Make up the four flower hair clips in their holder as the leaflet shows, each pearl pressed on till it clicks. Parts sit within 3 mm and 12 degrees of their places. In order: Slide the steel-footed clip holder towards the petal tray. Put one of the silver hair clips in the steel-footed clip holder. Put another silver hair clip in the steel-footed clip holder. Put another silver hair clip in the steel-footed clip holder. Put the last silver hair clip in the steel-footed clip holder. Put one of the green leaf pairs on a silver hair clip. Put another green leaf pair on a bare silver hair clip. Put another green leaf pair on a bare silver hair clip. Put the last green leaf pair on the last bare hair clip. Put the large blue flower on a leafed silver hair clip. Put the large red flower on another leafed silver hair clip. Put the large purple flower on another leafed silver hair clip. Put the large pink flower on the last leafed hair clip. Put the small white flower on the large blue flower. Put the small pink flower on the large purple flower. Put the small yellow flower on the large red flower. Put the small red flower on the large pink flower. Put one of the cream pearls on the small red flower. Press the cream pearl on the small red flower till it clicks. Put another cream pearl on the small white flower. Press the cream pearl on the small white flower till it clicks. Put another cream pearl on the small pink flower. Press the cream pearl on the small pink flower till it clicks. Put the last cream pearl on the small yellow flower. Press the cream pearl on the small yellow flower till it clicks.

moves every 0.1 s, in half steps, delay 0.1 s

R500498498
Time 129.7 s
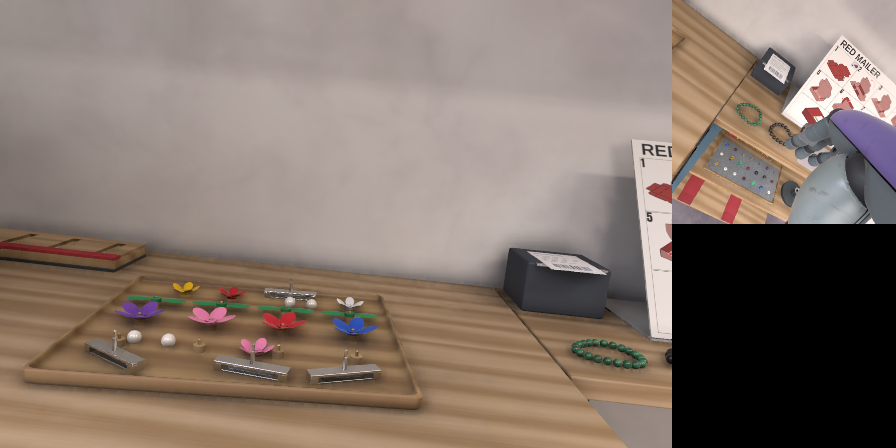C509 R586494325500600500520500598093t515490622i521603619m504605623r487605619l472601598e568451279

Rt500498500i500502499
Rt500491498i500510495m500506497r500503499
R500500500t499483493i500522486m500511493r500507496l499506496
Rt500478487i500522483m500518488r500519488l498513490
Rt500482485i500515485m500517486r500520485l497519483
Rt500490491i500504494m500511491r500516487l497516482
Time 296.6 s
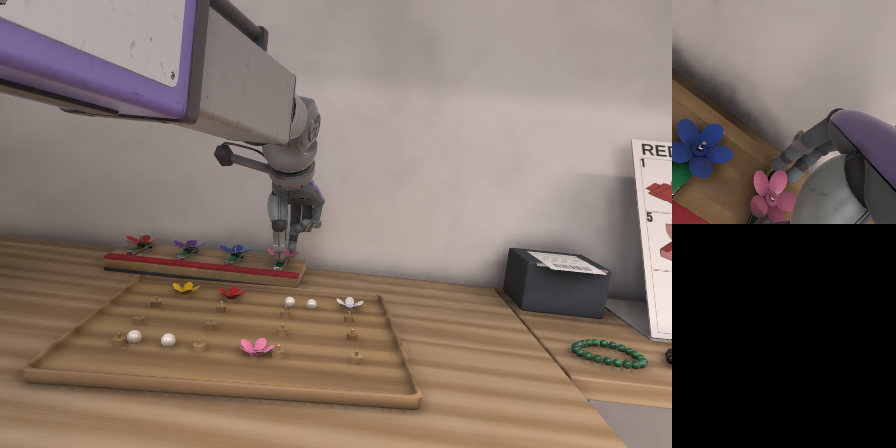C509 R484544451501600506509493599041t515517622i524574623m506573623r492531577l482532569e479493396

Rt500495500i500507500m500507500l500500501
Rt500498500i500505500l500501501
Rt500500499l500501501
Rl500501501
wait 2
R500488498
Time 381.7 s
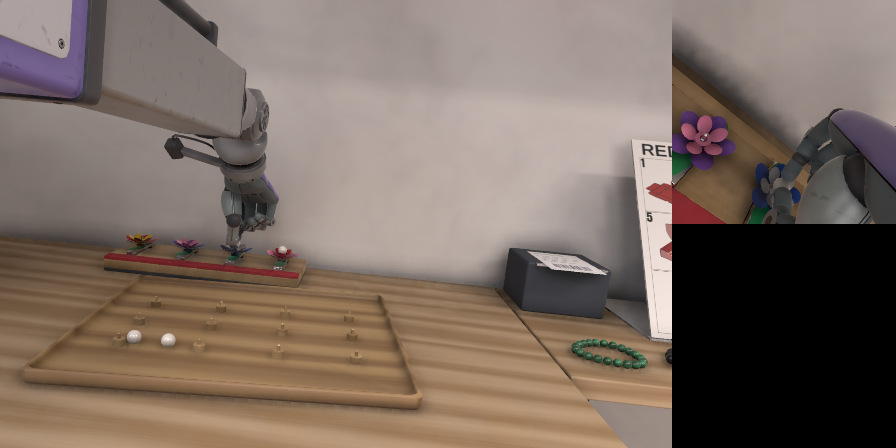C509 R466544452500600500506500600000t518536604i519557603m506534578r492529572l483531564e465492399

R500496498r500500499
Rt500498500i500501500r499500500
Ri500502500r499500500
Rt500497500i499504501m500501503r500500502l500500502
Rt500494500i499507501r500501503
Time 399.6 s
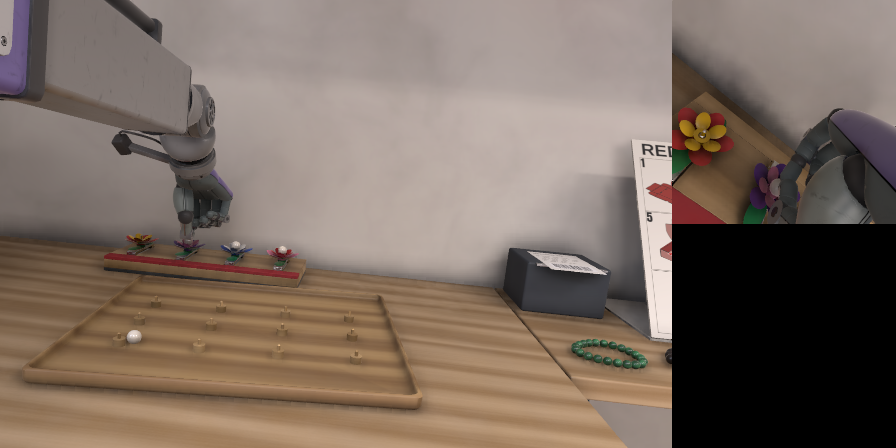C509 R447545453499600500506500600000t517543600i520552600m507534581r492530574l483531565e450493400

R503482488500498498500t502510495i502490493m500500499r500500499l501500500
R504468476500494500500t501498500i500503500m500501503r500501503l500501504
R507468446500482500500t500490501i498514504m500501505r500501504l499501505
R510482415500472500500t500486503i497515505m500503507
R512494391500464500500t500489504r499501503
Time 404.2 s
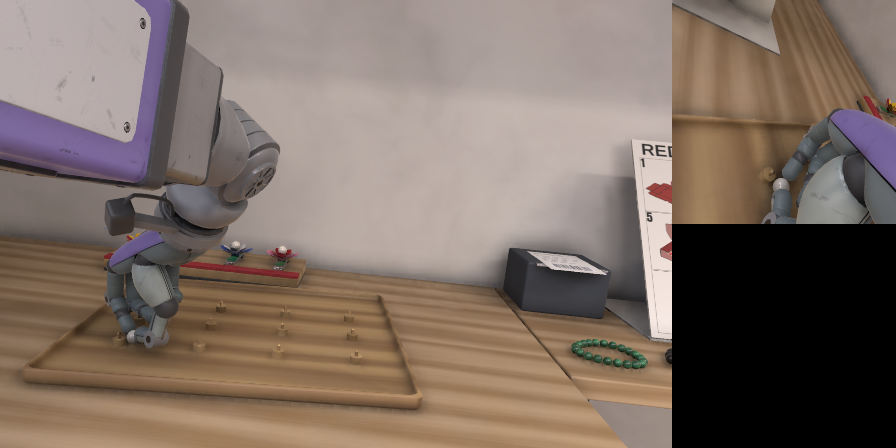C509 R455554376500600500425500566000t517535604i519559603m507537587r492531578l482532570e473499336

Rt500501499i500498499m500499498r500500498l501500499
Rm500498496r500499496l501499497
Rt501502499i501496498m500498496l501499496
Rm500498496r500499496l501499497
Rm500499496r500499496l501500497
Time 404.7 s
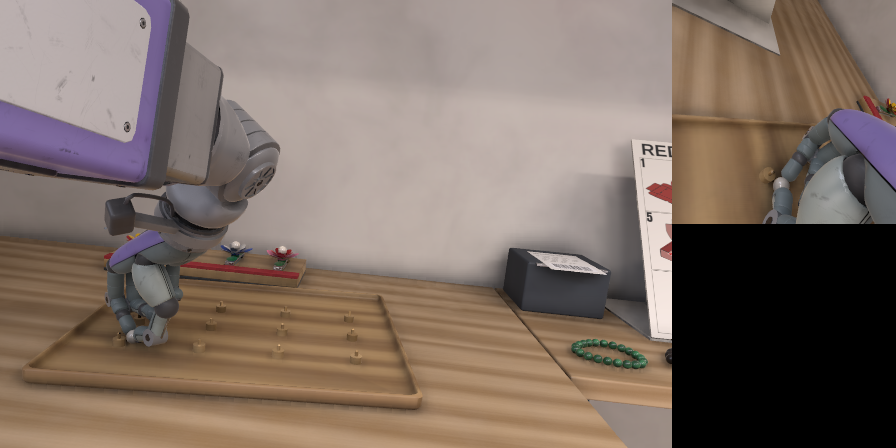C509 R455554376500600500425500566000t517536604i519558603m507535584r492531576l482531567e473499336

Ri500498499m500499496r500499496
R500498498
R500494498
R500490500
R500486500
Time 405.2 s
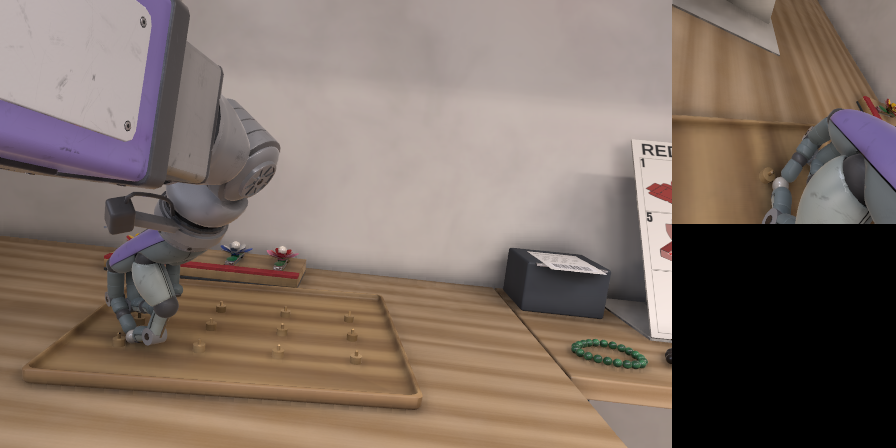C509 R455554376500600500425500566000t518536605i519557603m507534579r492529572l483531564e473499336

R500482500
R500472500
R500460504500502500500
R494448520500508500500
R486444541500514500500
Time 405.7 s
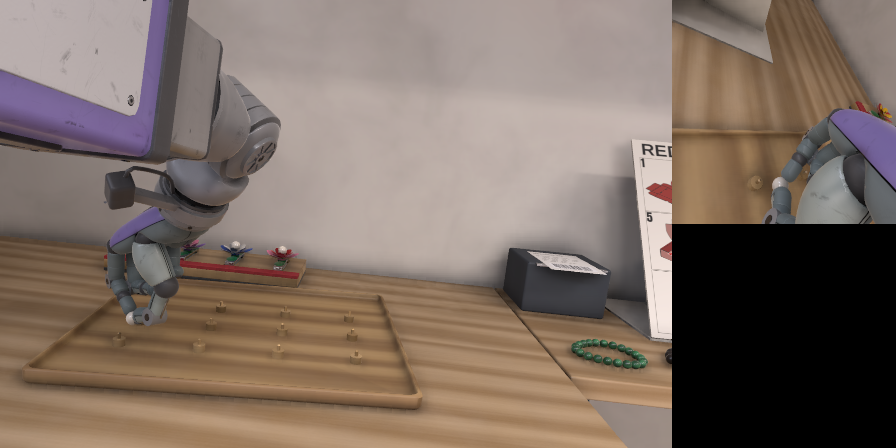C509 R455548376500600500425500566000t518536605i519557603m507534579r492529572l483531564e472494336

R477456570500522500500
R469472594500530500500
R464488607500536500500
R461494611502538500500t499502498m500500499r500500498
R461498611502540500500
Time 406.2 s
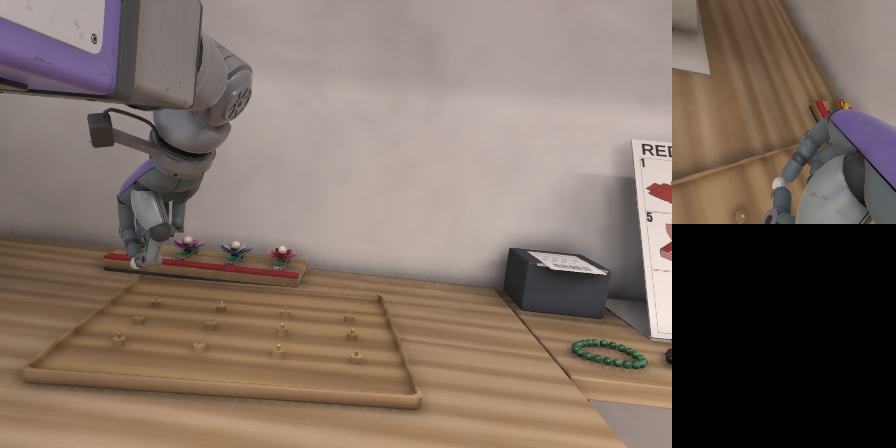C509 R450539392500600499438501578000t518536605i519557603m507534579r492529572l483531564e465487350

R461498611502540500500
R461498613502538500500
R461498613504538500500
R463500613504538500500
R463500611502538498500
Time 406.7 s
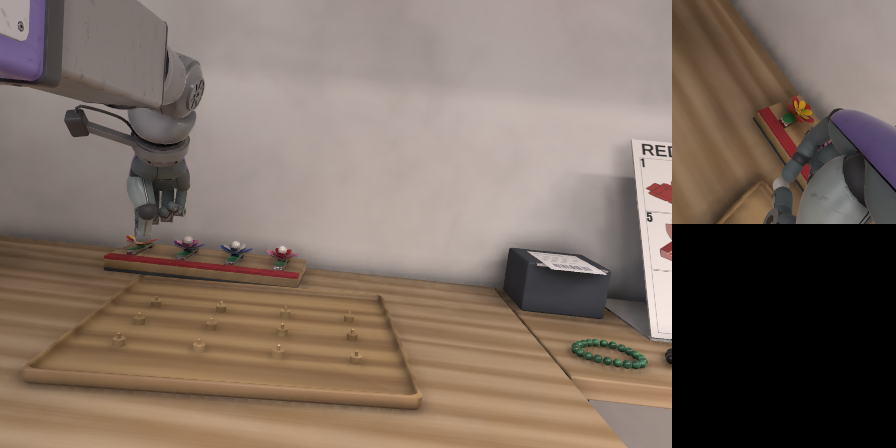C509 R439539422500600499469501595000t517537604i519557603m507534578r492530571l483531564e451487373

R464500605502536498500
R467500595502534500500
R474504580502528500500
R480508562502522500500
R488512541502516498500
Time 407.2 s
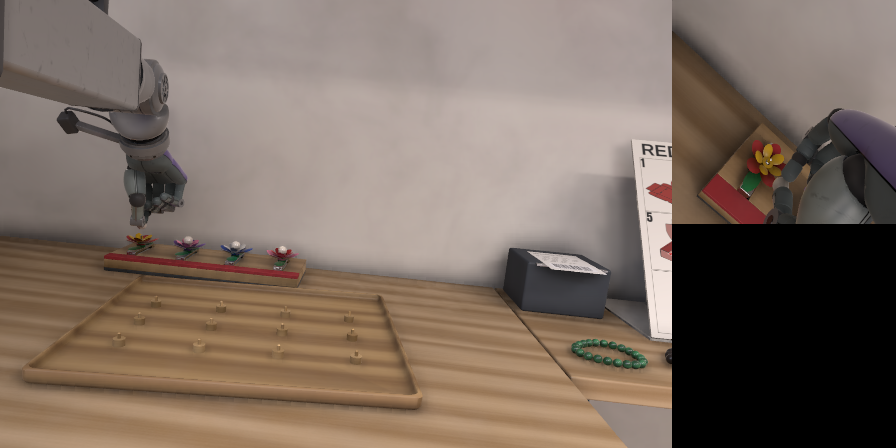C509 R431540448500600499498501600000t517537604i519557603m507534578r492530571l483531564e437487395

R492510521
R497506508502504500500
hold
hold
hold
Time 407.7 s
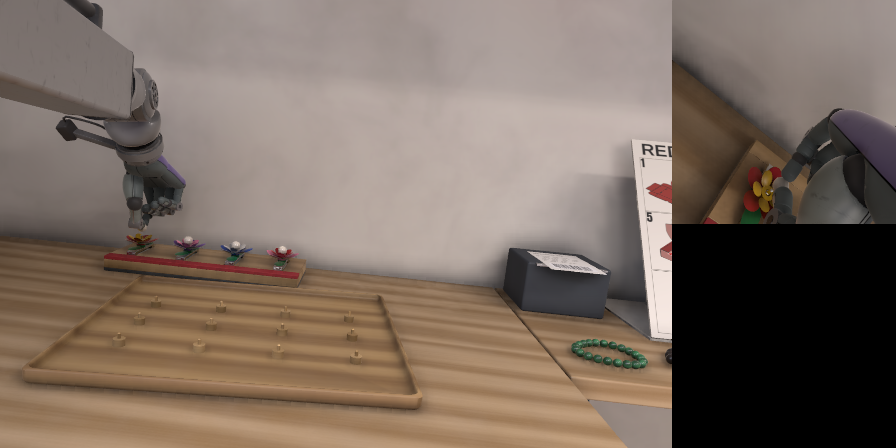C509 R428542454500600500506500600000t517537604i519557603m507534578r492530571l483531564e433490401

hold
R500500496i500499500
R500502496
R500506496
R502508498
R502506498
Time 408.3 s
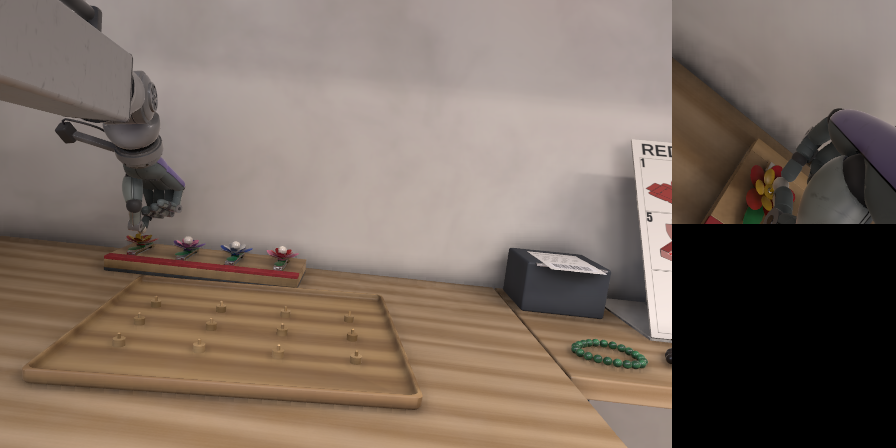C509 R428543454500600500506500600000t517537604i519558604m507534578r492530571l483531564e433491401

R502502498
hold
R502500498
Rt500500499i500499500r500500499
Rt500499500i500501500r500500501
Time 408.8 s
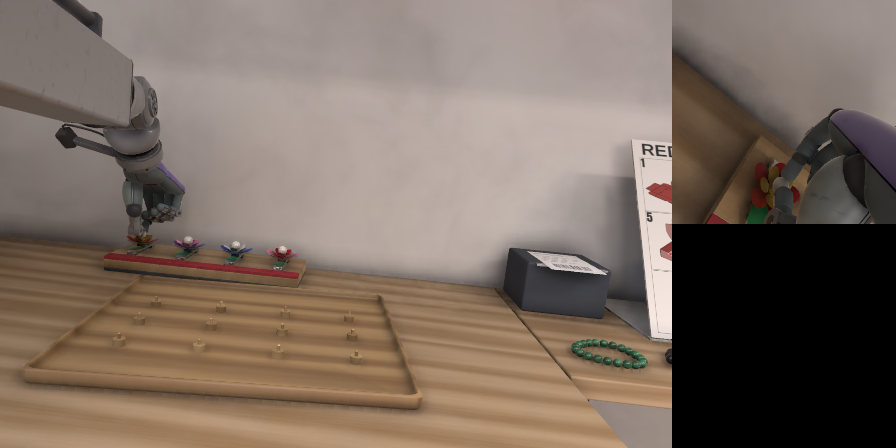C509 R428545454500600500506500600000t517537604i519558604m507534578r492530571l483531564e433492401

Rr499500500
Rt500499500i500501500r500500499
Rt500498500i500501500r500500499
Rt500497500i499504501m500500501
Rt500494500i499507501m500501503r500501503l500500502
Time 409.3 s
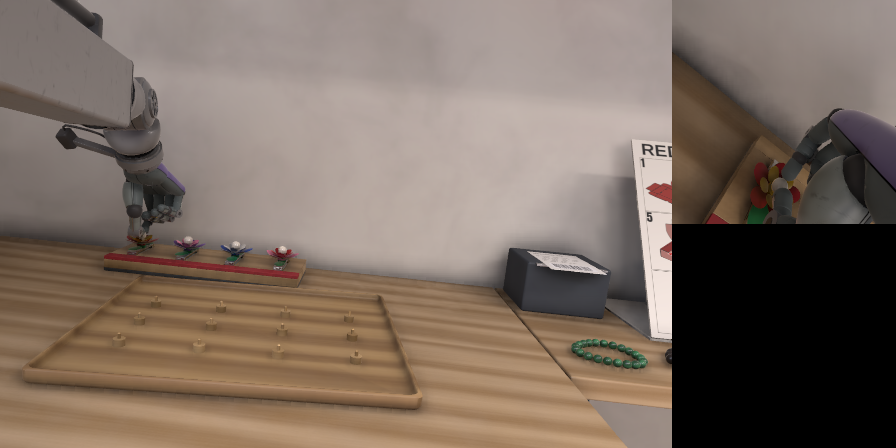C509 R428545454500600500506500600000t517535604i519559604m507534578r492530572l483531564e433492401

Rt500493500i499508501
Rm500501503r499501503l499501504
Rm499501503r499501503l500501505
Rm499501503l500501502
Rm500501503r500500502l500501502
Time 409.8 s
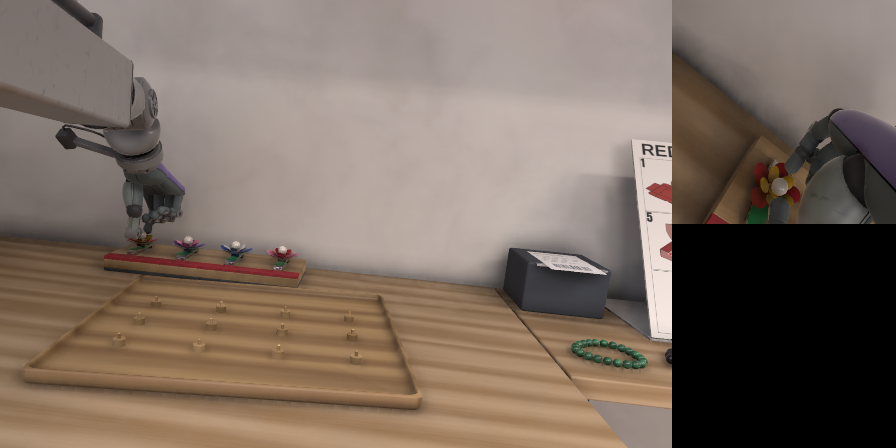C509 R428545454500600500506500600010t517527604i518568605m506535583r491531577l482532568e433492401

Rm500501503l500501502
hold
Rl500500501
hold
Rm500500501
hold
hold
R502496496
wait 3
R500488498
R500480498t500502500i500498500
R500480498t500505500i500495499
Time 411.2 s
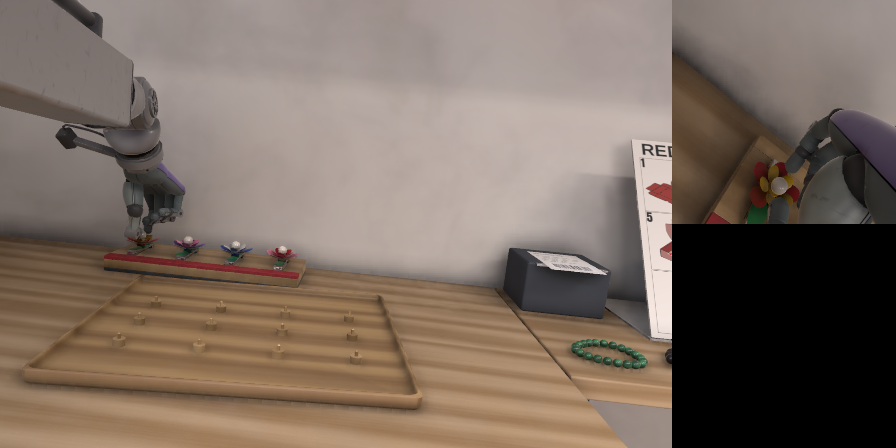C509 R429545454500600500506500600010t517527604i518568605m506536587r491531579l482532570e433492401

R502488500
Ri501495499
R502496500t500502500
Ri500496499
Rt500502500i500495499
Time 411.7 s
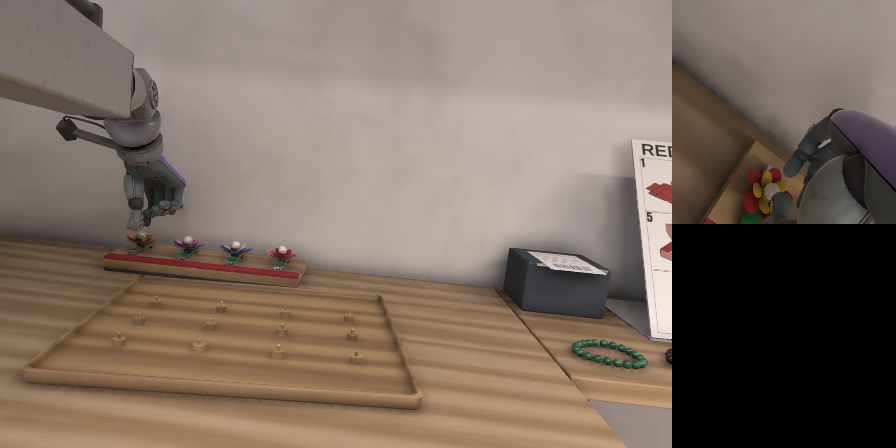C509 R428542454500600500506500600002t517532604i519562604m506536587r491531579l482532570e433490401

Rt500503500
Rt500504500i500496499
Rt500504500i500496499
Ri501496499
Rt500503500
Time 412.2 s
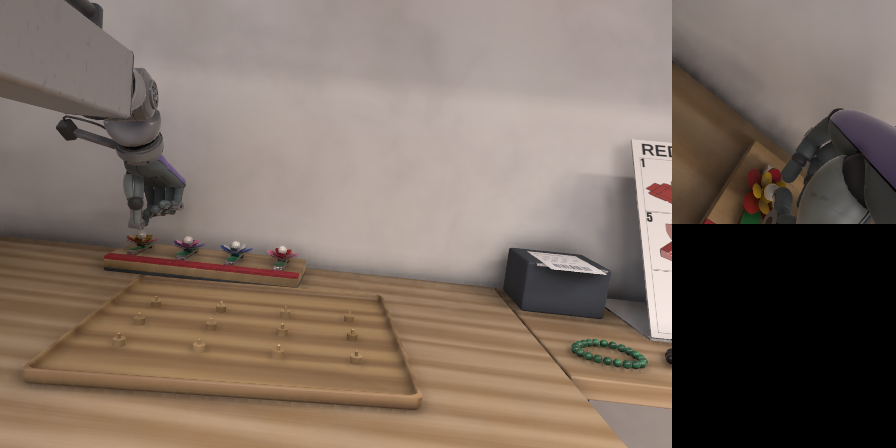C509 R428542454500600500506500600000t517537604i519556603m506536587r491531579l482532570e433490401

Rt500503500i500498500
Rt500503500i500499500
R502502498t500503500
R502508498t500503499
R502514496
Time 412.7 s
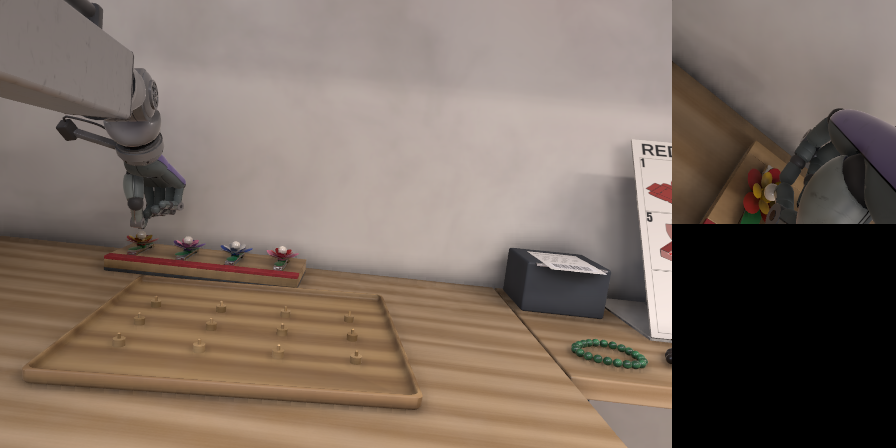C509 R428542454500600500506500600000t517541605i520553603m506536587r491531579l482532570e433490401

R502514496t501499499i500499499
R500514498t501501498i501496497m500500498r500500498l501500499
R500514500t501502499i501495497m500498496r500499496l501499497
R500516498500500498500t502508496i502491494m500498496r500499496l501499496
R502518498t503513493i503487491m500498496r500499496l501499496
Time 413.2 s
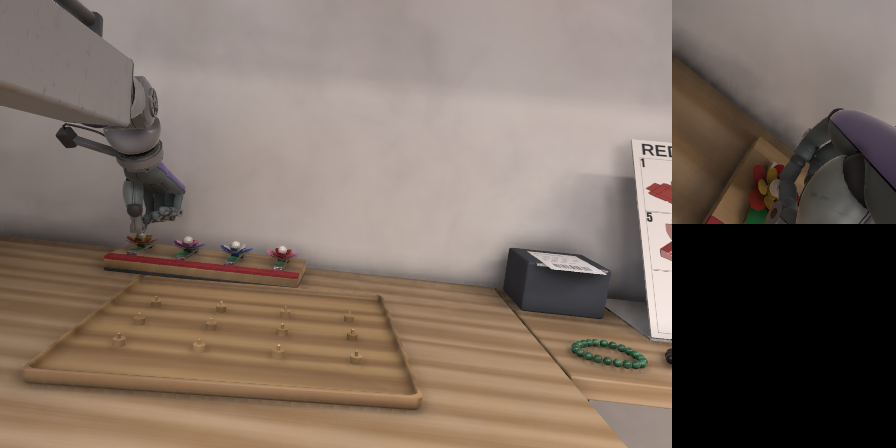C509 R428544454500600500506500600000t517542601i520553601m506536585r491531577l482532569e433492401

Rm500498496r500499496l502500496
R502516498m500499496r500499496l502500496
Rm500499496r500499496l501500496
Rm500499496r500499496l500499496
Rm500499496r500499496l500499496
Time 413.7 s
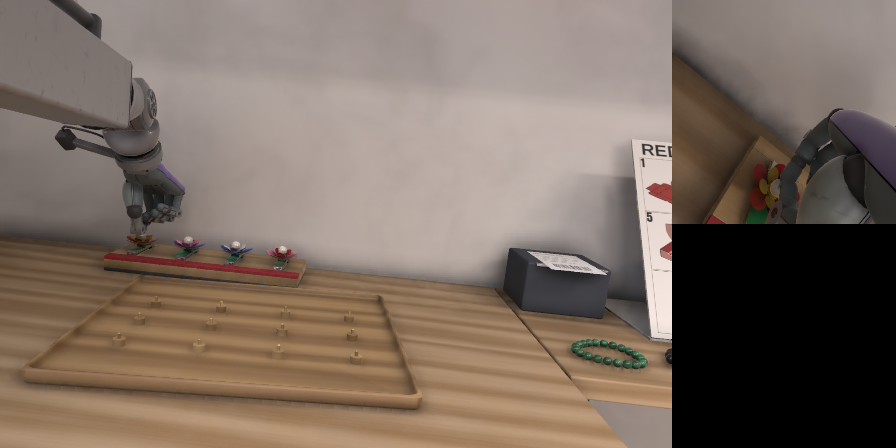C509 R428545454500600501506499600000t517542600i520552600m507533579r492529571l484531562e433493401

R502512498t503516491i503485489m500499496r500499496l500500497
R502504498t503517490m500499496r500500496
R500490498t503514493i503487491m500500498r500500498l500500501
R500470498t501501501i500502499m500501503r500500503l500500506
R504446496500502500500t499483505i497520504m500503511r500501506l499501512
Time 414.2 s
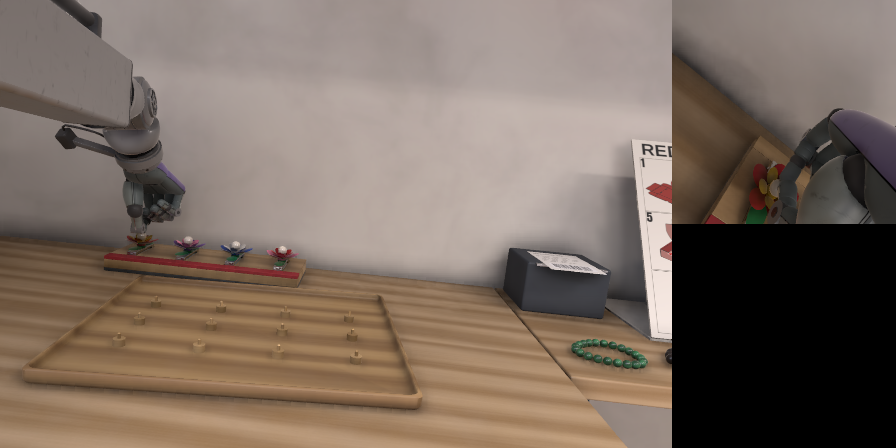C509 R429544454501600500506500600000t517543601i520551601m507532573r492528566l483531557e433492401

R509426491500504500500t497477505i496524504m500503509
R520418482500512500500t499480503i497521503m500502505r500501503
R533414471500522500500t499489501m500501503r500501503l500501503
R546430460500530500500t500496500m500502504r500501503
R553456453500534500500t501498499l501501502
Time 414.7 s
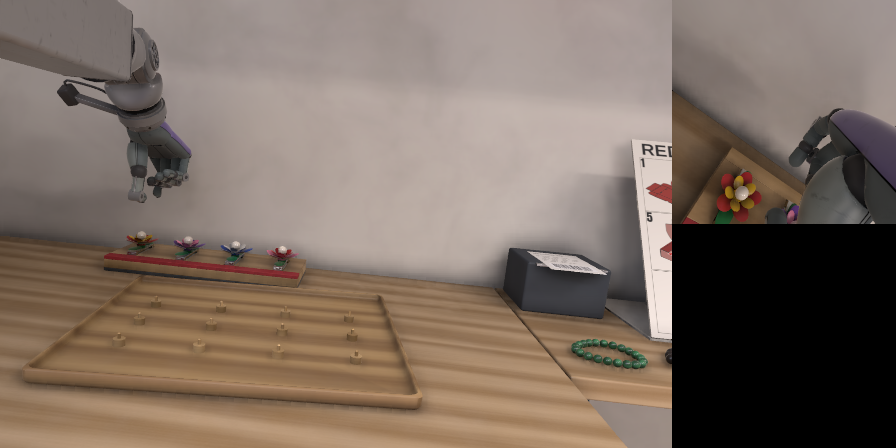C509 R431530452501600500512500599020t515521606i517576605m507535583r492530574l482531568e434477398

R555478453500534500500t501499499r499501502
R550492459500532500500
R544496464500526500500
R535498471500522500500l500500501
R526498478500516500500
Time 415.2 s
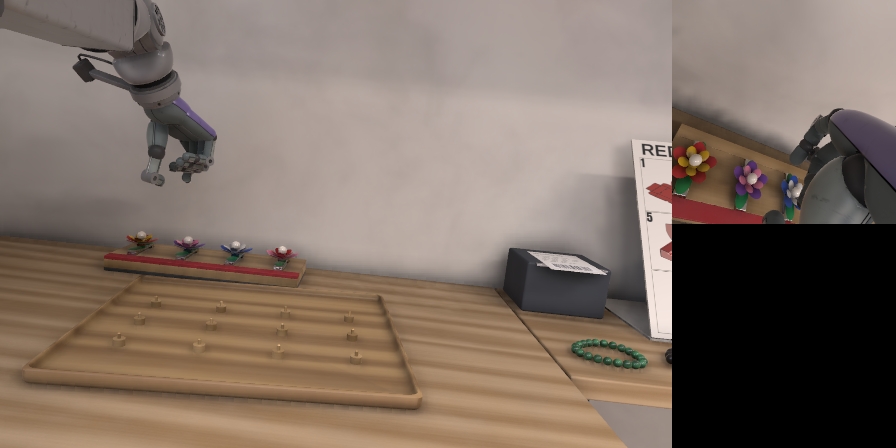C509 R444522441500600500540500592024t516518606i517578605m507537586r491531578l482532570e438473389

R517498486500510498500
R509498489500506498500
hold
hold
R502498498
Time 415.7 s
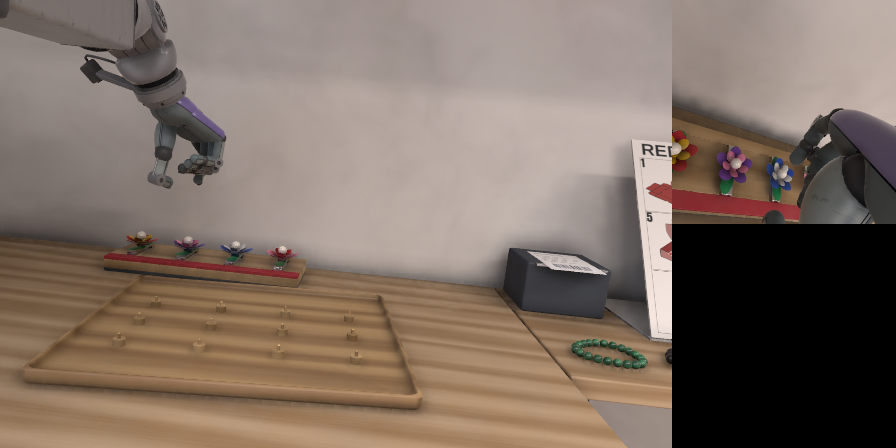C509 R448522438501600501548499588024t516518606i517578605m507537586r491531578l481532570e439473386

hold
hold
hold
hold
hold
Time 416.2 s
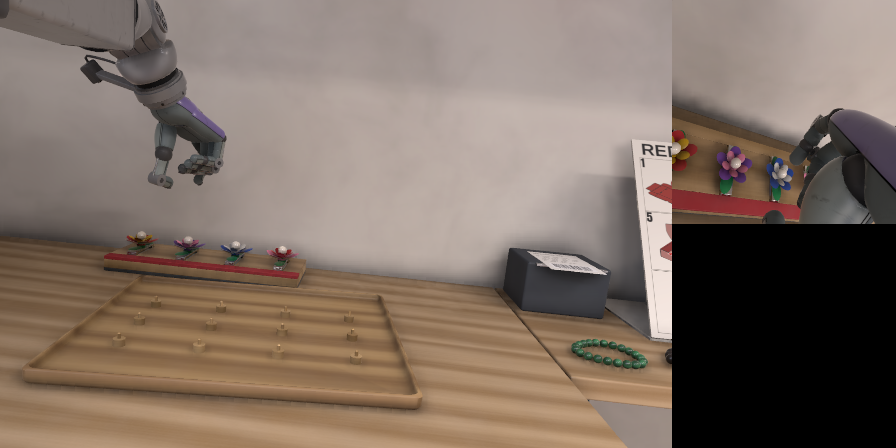C509 R448522438501600500548499588024t516518606i517578605m507537586r491531578l481532570e439473386

hold
hold
hold
hold
hold
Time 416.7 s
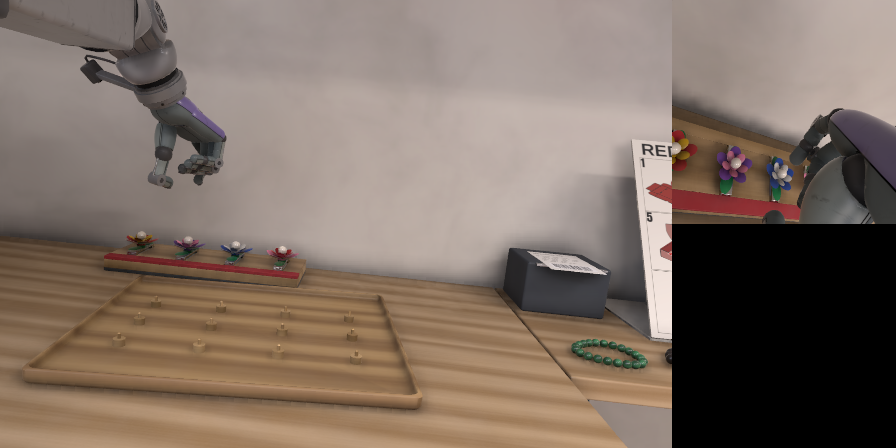C509 R448522438501600500548499588024t516518606i517578605m507537586r491531578l481532570e439473386

done
